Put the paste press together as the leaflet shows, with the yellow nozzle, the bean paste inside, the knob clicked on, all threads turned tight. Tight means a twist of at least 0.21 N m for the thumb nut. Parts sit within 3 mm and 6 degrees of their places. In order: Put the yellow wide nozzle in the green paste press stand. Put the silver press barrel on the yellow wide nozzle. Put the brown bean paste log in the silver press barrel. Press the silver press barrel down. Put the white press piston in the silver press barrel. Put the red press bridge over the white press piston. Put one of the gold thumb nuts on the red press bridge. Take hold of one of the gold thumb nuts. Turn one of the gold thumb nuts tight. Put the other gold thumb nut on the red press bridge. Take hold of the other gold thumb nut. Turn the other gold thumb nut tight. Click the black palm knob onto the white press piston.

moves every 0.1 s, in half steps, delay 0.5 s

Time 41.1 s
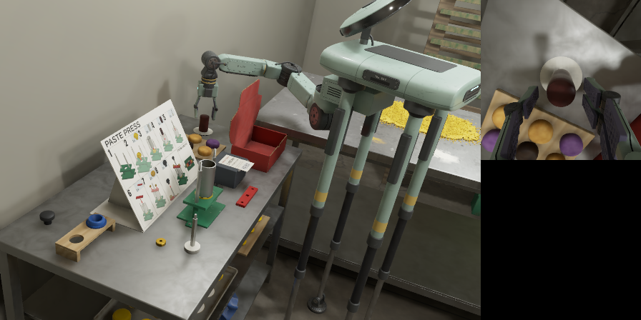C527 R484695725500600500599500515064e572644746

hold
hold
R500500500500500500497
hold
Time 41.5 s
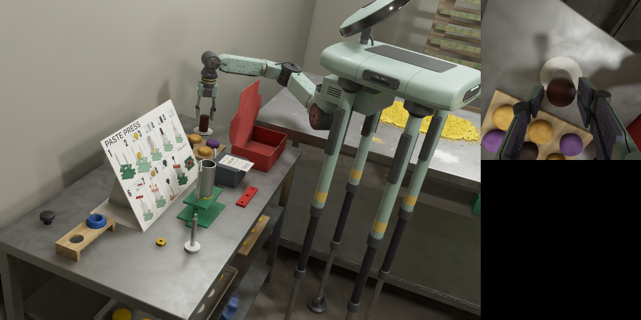C527 R484695725500600500599500515041e572644746

hold
hold
hold
R500486500
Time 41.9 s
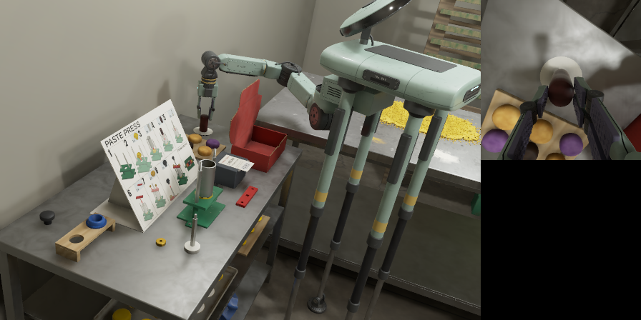C527 R484695725500600500599500515036e572644746

R500466500
R504440499500498500500
R508422498
R510408499500498500500e511432488
R512400498500496500500e512424484
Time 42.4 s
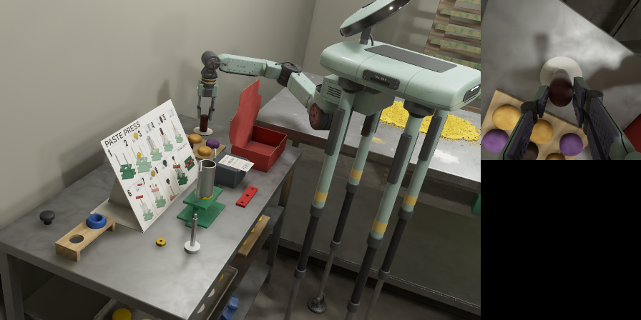C527 R484694725500600500599500515035e572643746

R514400498e508440485
R512400498500496500500
R512404498
R514398498502496499500
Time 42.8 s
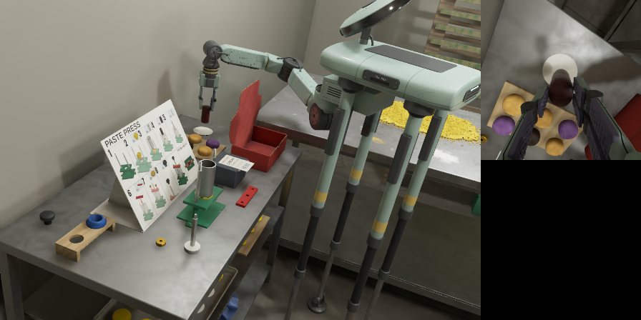C527 R486678724500600500599500516035e572633744

R514400498502496499500
R512404498500496500500
R512406498
R512416498500498500500
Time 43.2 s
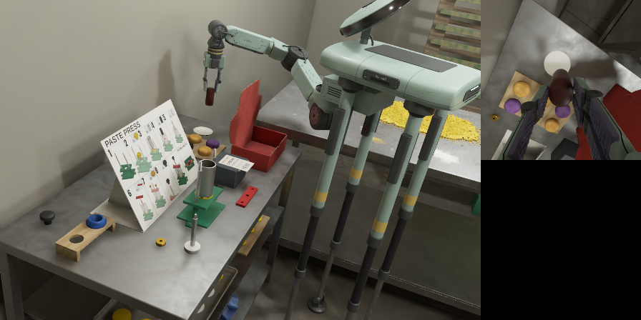C527 R489657724500600500598500519035e574621741

R510434497
R506456498
R502478499
hold
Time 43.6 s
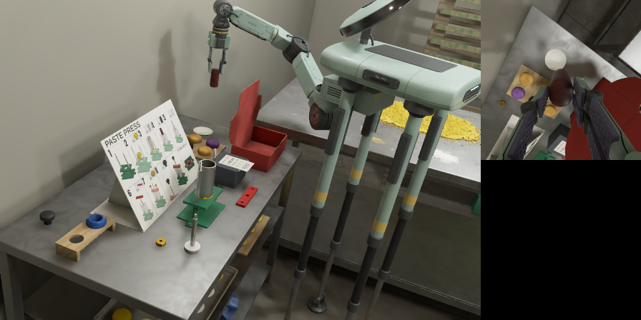C527 R491636724499600500598500521035e573611736

hold
hold
B499501500
B497503500
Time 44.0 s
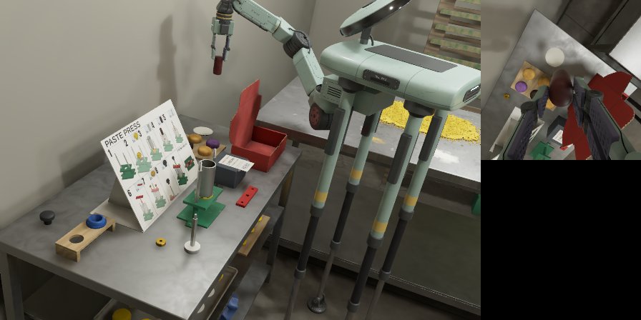C527 R493625723499600500598500522035e572606732

B494507500
B491511500
B488515500
B485518500
B482521500
B479524500
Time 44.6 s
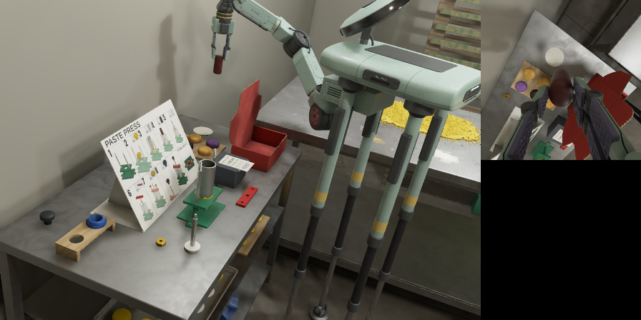C527 R493625722499600500598500522035e572606731

B477527500
B474530500
B471533499
B470535499
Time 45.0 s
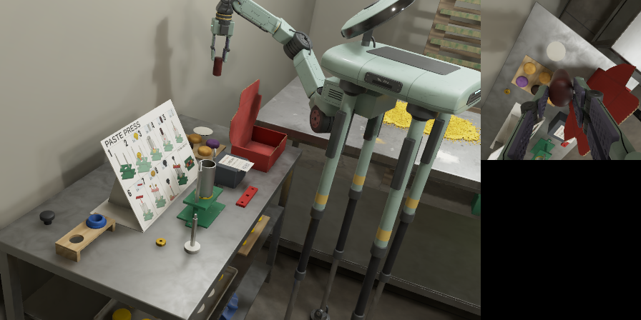C527 R493625714499600500598500522035e572606721

B469537500
B467539500
B465540500
B464542500
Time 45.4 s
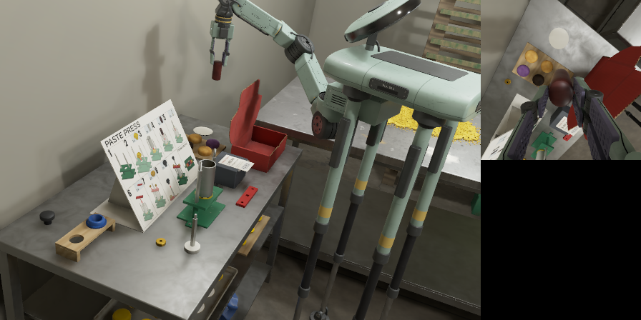C527 R493625698500600500598500522035e572606704

B463543500
B461545499
B460546499
B461545500
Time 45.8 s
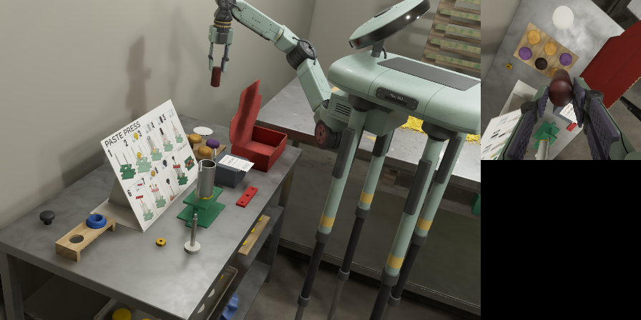C527 R492625676500600500598500522035e572606682

B462544500
B462545500
B462545500
B462544500
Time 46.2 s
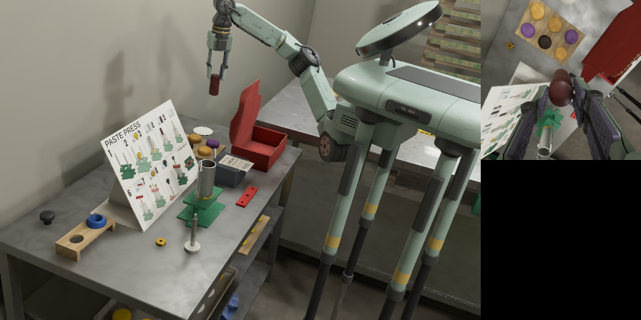C527 R493625651500600500598500522035e572606657

B464542499
B466540499
B466539500
B468537500
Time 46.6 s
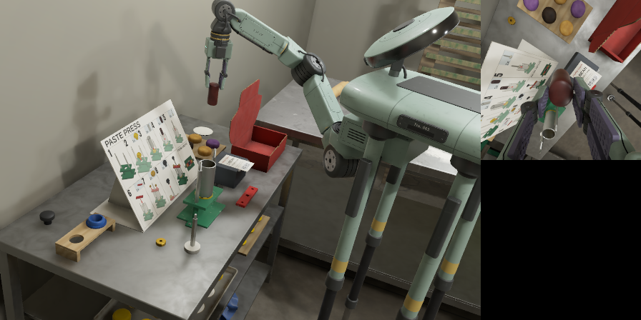C527 R492625626499600500598500522035e572606631

B470535500
B473532500
B475528500
B477526500
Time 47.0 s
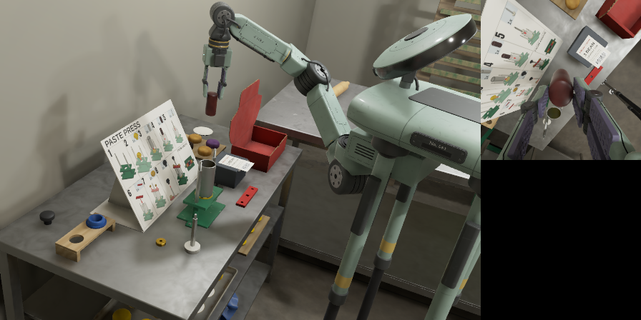C527 R492625603500600500598500521035e572606608

B480523500
B483520500
B486517500
B489513500
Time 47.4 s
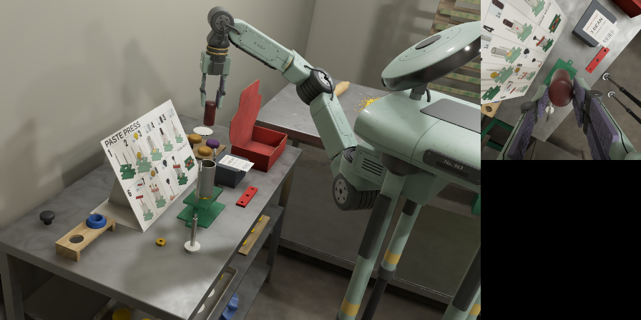C527 R492625583499600501598500522035e572606590

B492509500
B495506500
hold
hold
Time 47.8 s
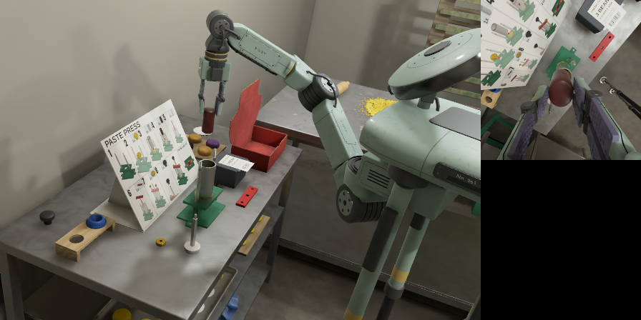C527 R492625570499600501598500522035e572606578

hold
hold
hold
R502512499
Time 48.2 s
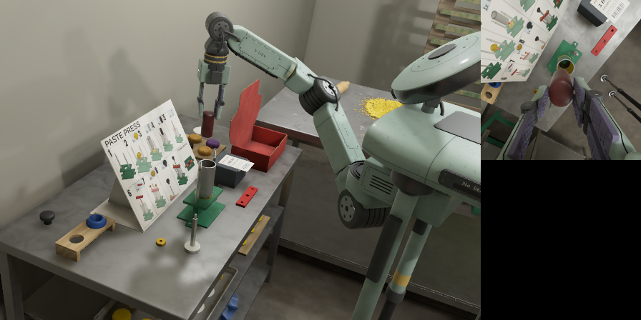C527 R492625565499600501598500522035e572606574

R505528503
R509546503500498500500
R509560503
R511568503500498500500
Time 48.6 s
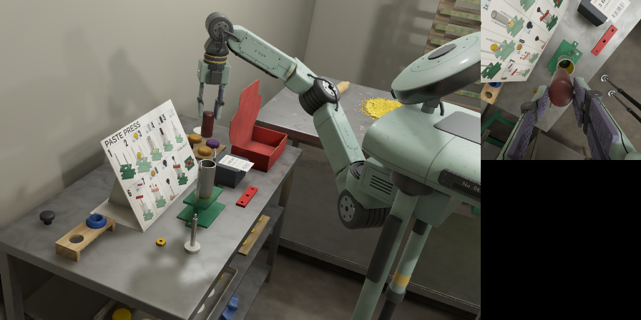C527 R492625566499600500598500522035e571606574

R509566501
R507552502502498499500
R504536501
R502516499
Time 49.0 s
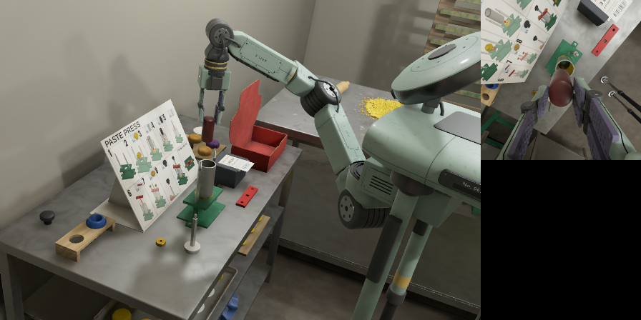C527 R493633566499600501597500522035e575611578

R500504500
hold
hold
R501512502496500499500
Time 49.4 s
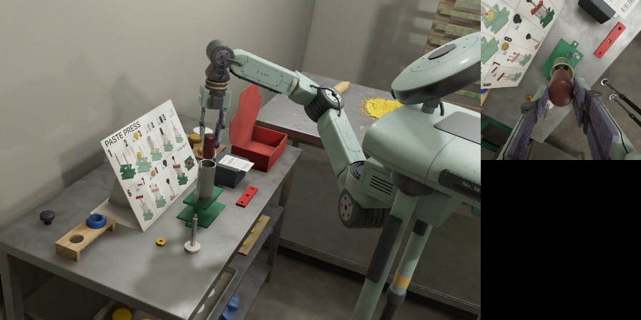C527 R495646567500600502597500524035e579616582

R501528502491500499500
R501540502
R500544500
R502546499
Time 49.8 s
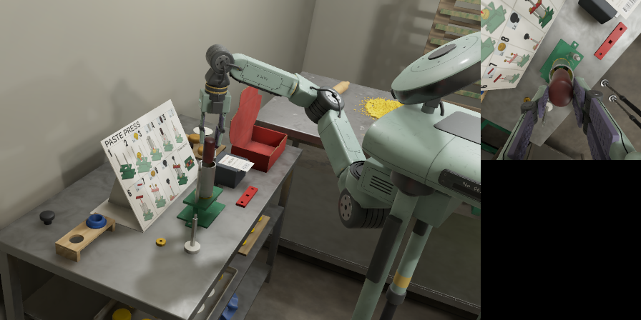C527 R495647567500600502597500524035e579616582

R501546502
R501538502
R500530500
R499518498
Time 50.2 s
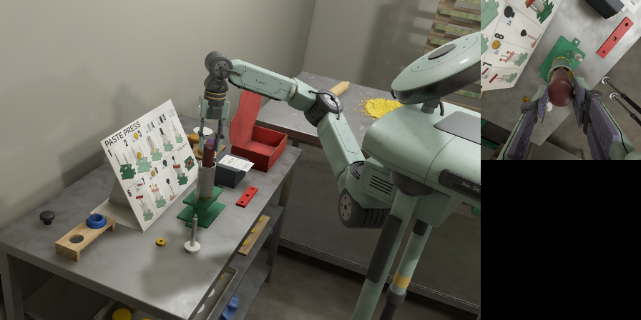C527 R495655567500600498597500524035e579621585

R500508500500500500529
hold
hold
R500500500
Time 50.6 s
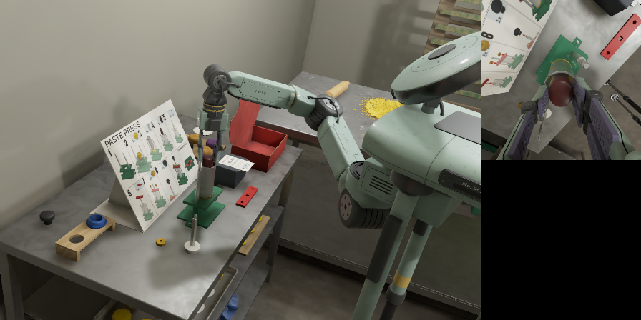C527 R495664567500600498597500524035e581624586

hold
hold
hold
R500500500504500501500
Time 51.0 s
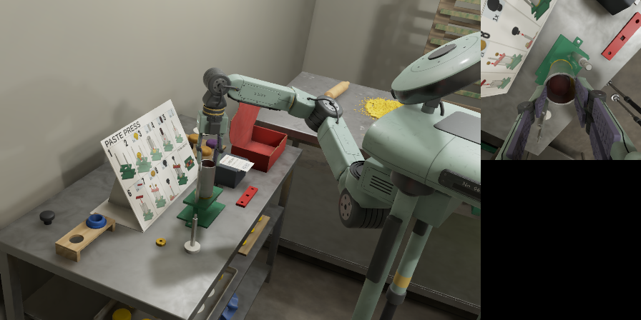C527 R495665567500600498597500524049e581625587

R499500498509500503500e502498499
R499500498518500505500
R501500498523500506500
R501500498527500506500
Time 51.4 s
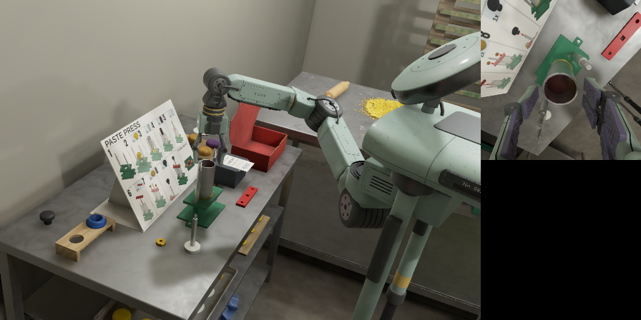C527 R495665567500600498597500524065e581625587

R500500500531500507500
R500500500529500506500
R499498498525500505500
R499498498520500504500
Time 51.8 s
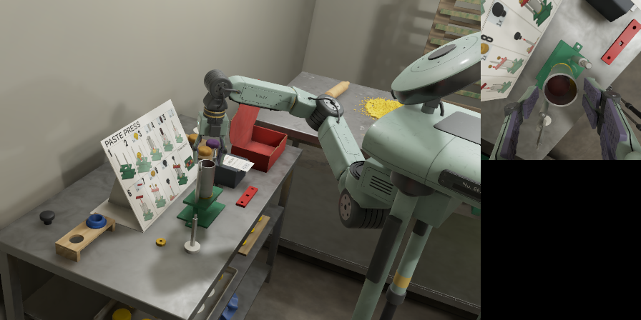C527 R495665567497600509597500524065e581623586

R501500498514500504500
R502500499507500502500
R500500500
hold
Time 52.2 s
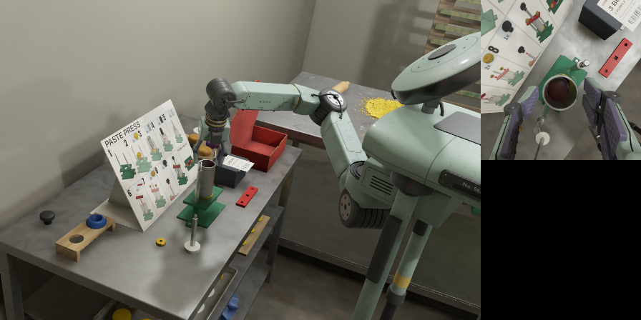C527 R495665566493595530597500524065e582617583

hold
R500510500
R498522501
R498534499
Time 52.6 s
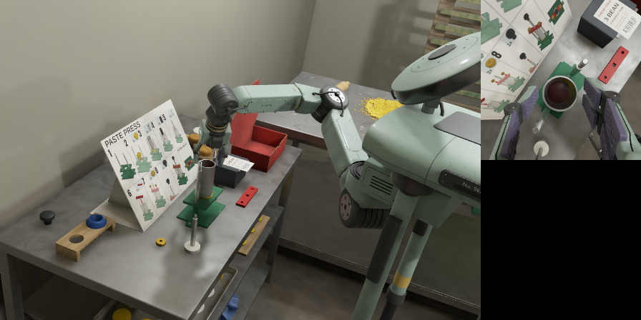C527 R495665566491593537597500524065e582615583

R499540498
R500534500
R500524500
R500514500
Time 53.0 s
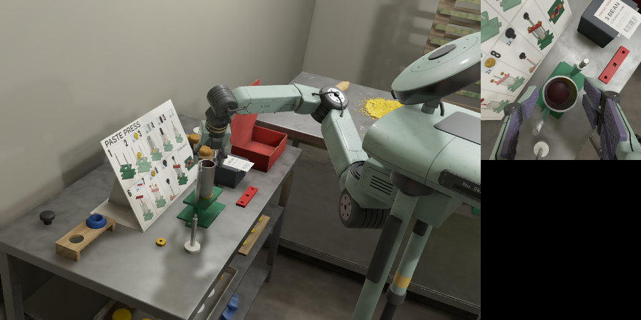C527 R495667566491593536597500524065e582616583

R500508500
hold
hold
R500498500500500500460
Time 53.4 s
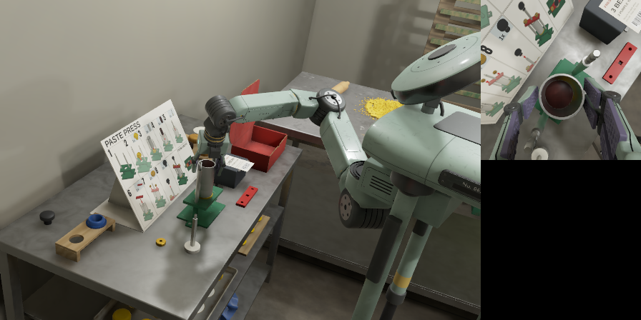C527 R495674566491593536597500524065e581619584

R500498500500500500460
R500500500500500500460
R500500500500500500460
R500500500500500500490
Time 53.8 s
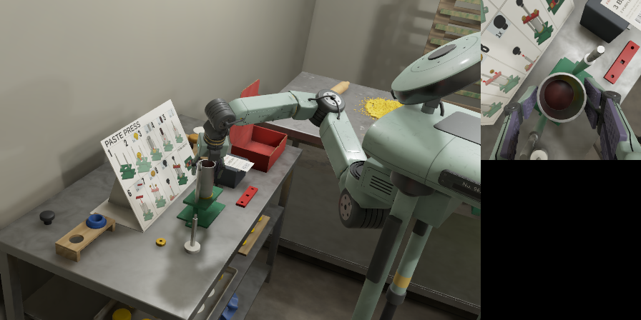C527 R495675566491593536597500524065e581619584

R500500500500500500490
R500500500500500500490
R502500501
R504500501
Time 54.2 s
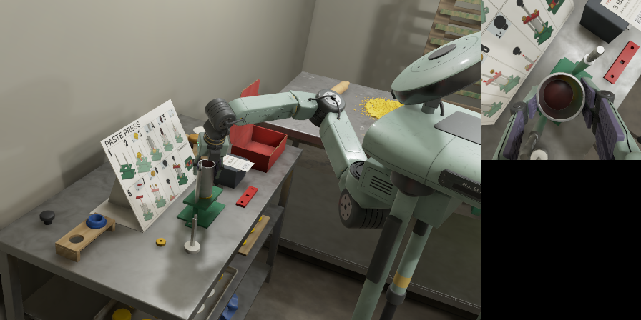C527 R495675566491593536597500524054e581619584

R504500501
hold
hold
R498500501500500500510
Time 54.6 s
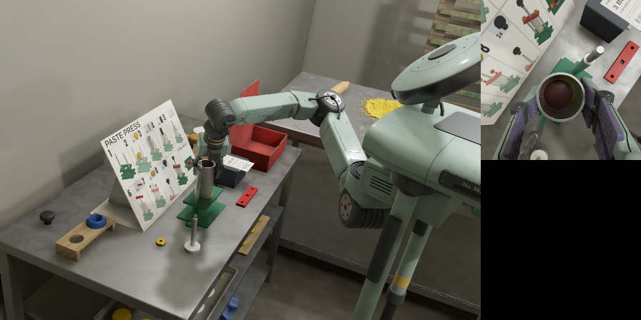C527 R495675566491593536597500524054e581619584

hold
hold
hold
hold
hold
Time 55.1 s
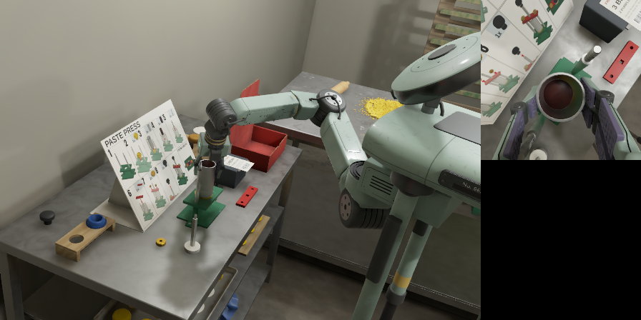C527 R495675566491593536597500524054e582619584

hold
R500500500500500500460
R500500500500500500460
R500500500500500500460
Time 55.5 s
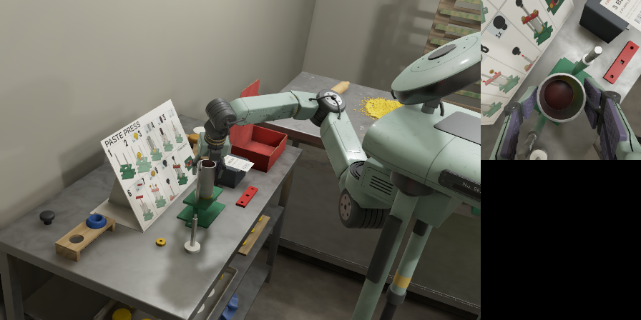C527 R495675566491593536597500524064e581619584

R500500500500500500460
R500500500500500500490
R500500500500500500490
R500500500500500500490
R502500499
R504500499
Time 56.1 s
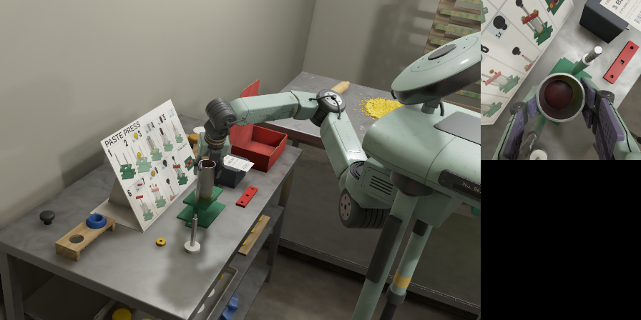C527 R495675566491593536597500524054e581619584

hold
hold
hold
R498500501500500500510
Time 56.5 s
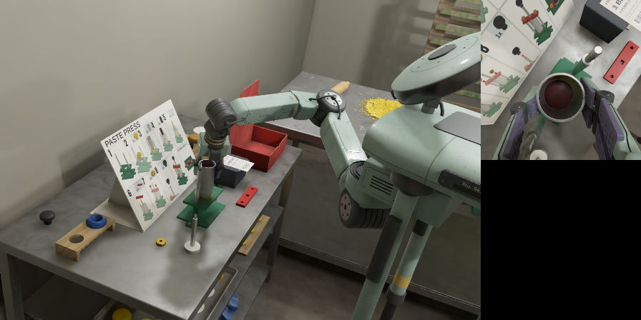C527 R495675566491593536597500524054e582619584

hold
hold
hold
hold
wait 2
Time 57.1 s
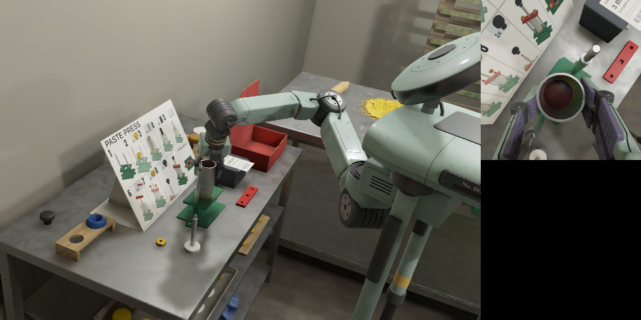C527 R495675566491593536597500524054e582619584

hold
hold
hold
R500482500
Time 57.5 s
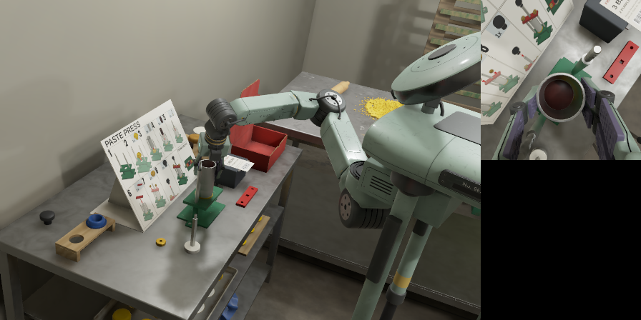C527 R495675566491593536597500524061e582619584

R500460500
R500434500
R499416496500498500500e500470485
R499412482500488500500e500472485
R497420461499476502500
